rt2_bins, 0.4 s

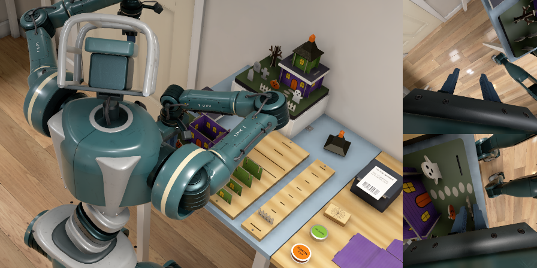R 310 23 36, 0 1 -100, -99 15 0, 16. L 470 314 198, -1 -1 -100, -82 -57 1, 48. Base. Camera -681 -666 1320, 61 36 -71, 58 -81 9

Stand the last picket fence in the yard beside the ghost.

0 126 83 155 128 128 128 217 128 128 128 128 128 128 145 128 128 128
